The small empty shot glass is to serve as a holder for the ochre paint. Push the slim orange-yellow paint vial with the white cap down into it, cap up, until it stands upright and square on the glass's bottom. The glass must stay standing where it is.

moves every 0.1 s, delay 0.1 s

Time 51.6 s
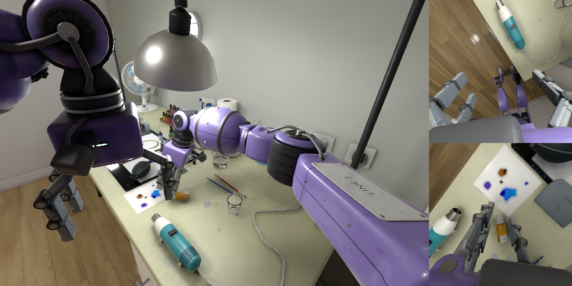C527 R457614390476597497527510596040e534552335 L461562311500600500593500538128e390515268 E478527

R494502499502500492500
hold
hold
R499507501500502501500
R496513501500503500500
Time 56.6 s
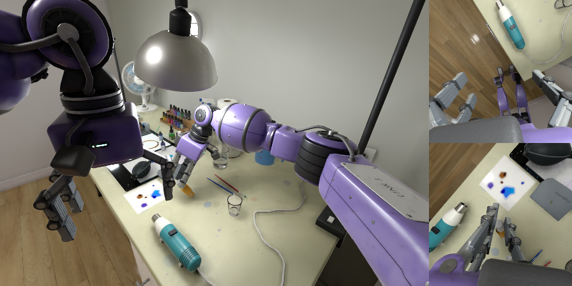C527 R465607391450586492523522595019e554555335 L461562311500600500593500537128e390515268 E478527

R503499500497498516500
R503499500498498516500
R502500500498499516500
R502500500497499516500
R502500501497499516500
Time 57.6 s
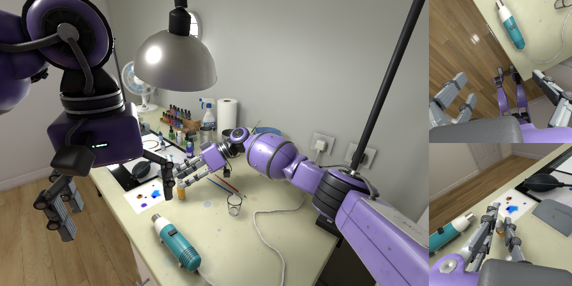C527 R468606391415550484504537593019e564573329 L461562311500600500593500538128e390515268 E478527

hold
R500503500e500498501
R500506500e499499501
hold
hold
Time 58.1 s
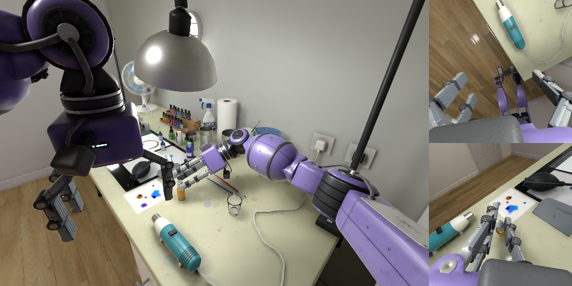C527 R468608392415550484504537593019e564572329 L461562311500600500593500538128e390515268 E478527

R500501500
hold
R500502500
hold
hold
R499502500500500500529
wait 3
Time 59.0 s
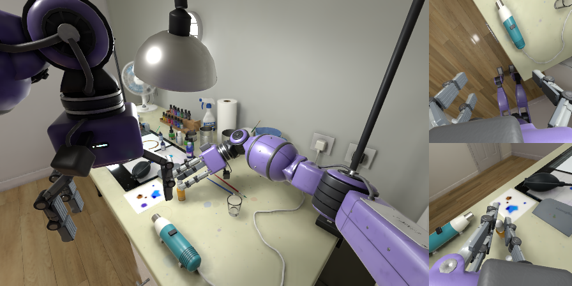C527 R468608392415550484504537593019e563573329 L461562311500600500593500538128e390515268 E478527

hold
hold
hold
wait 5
R500499500
hold
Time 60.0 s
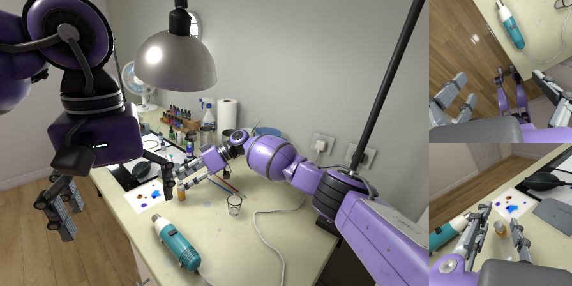C527 R468608392415550484504537593049e563573329 L461562311500600500593500538128e390515268 E478527

hold
hold
R499501500502500493500
R497502499504501486500
R497501499505501484500
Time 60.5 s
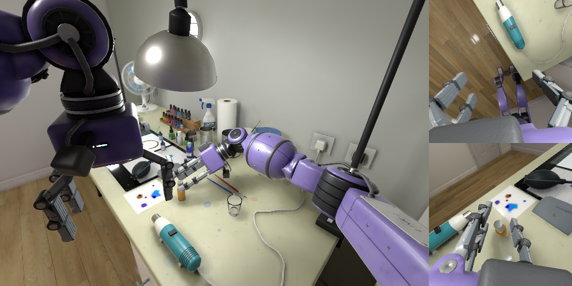C527 R467608391420559486508533594048e563569330 L461562311500600500593500538128e390515268 E478527

R498501499504501484500
R497501499504501484500
R497502500504501485500
R499501500503501491500
R500500500
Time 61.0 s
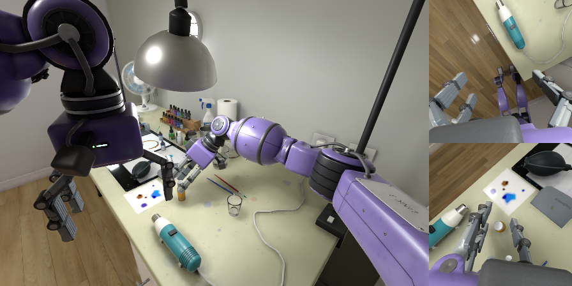C527 R466609391439579492517523596049e561561333 L461562311500600500593500538128e390515268 E478527

hold
hold
R499499500500500500460
R500499500500500500460
R500500500500499500460
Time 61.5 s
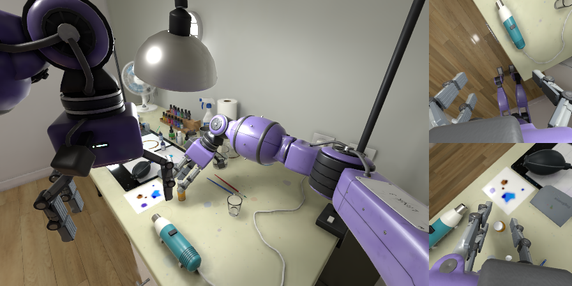C527 R466609391439579493518523596049e560561333 L461562311500600500593500538128e390515268 E478527

hold
hold
hold
hold
R500500500500500500460
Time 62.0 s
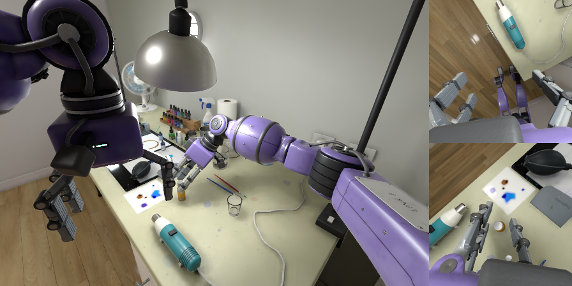C527 R466609391439579492517523596032e560561333 L461562311500600500593500538128e390515268 E478527

R500500500500500500468
hold
hold
hold
R500489500e503492500
R501476499500501500500e506486501
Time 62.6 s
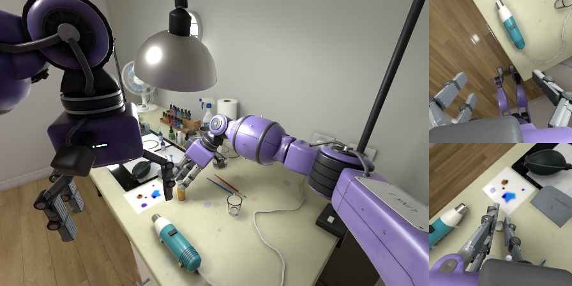C527 R466609391439579492517523596018e560559333 L461562311500600500593500538128e390515268 E478527

R506464498500504500500e513482500
R513460495500507500500e523480497
R527464491500511500500e539480491
R539476486499514500500e551481484
R545489484499515501500e556484477
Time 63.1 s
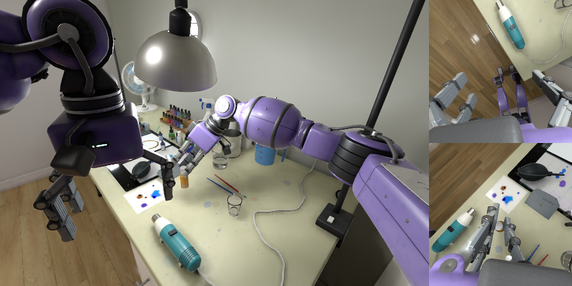C527 R475590388439579502531522593018e578549329 L461562311500600500593500538128e390515268 E478527

R548498482500516501500e557482471
R549502482500516500500
R548503482499515500500
R546503483499512500500
R542503484499509500500
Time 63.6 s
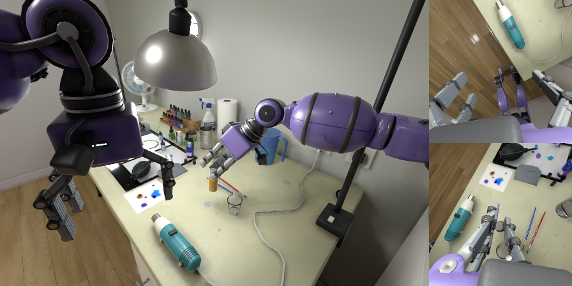C527 R499589379441578519555522581018e601539315 L461562311500600500593500537128e390515268 E478527

R532502488499506500500
R522502492
R511501496
hold
hold
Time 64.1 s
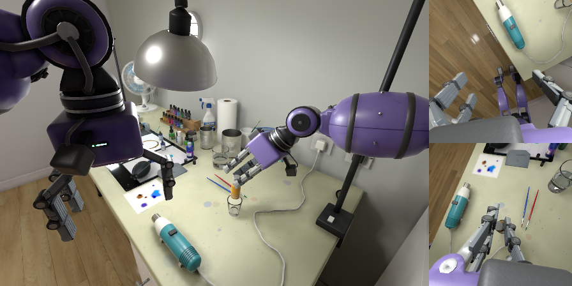C527 R514590373443578524562523575018e612530303 L461562311500600500593500538128e390515268 E478527

hold
R500509501
R500519502
R500523502
R500521501
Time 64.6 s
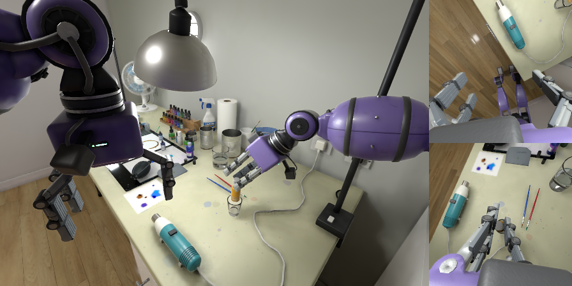C527 R514596374443578524562523575018e612532304 L461562311500600500593500538128e390515268 E478527

R500517499
R500513499
R500511500
R501515500
R501516500
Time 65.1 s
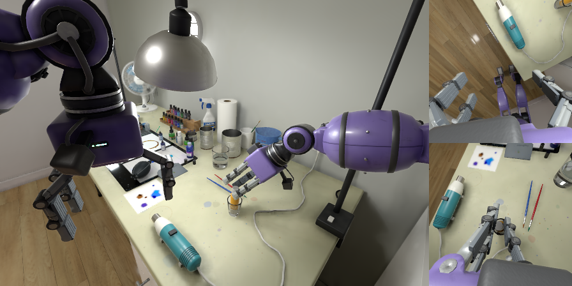C527 R514603374442578524562523575018e611535305 L461562311500600500593500538128e390515268 E478527

R501516500
R501515499
R501515499
R501516499
hold
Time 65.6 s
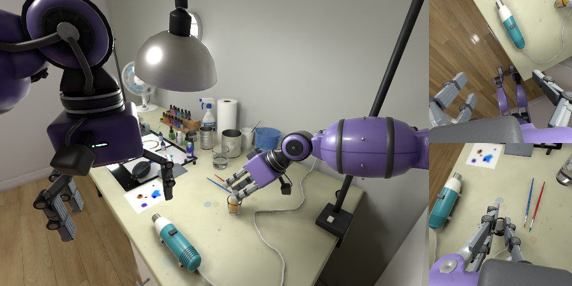C527 R514606374442577525562523575018e611537306 L461562311500600500593500538128e390515269 E478527

hold
R502509500499500498530
R502502500
R501501500
hold
R500499500
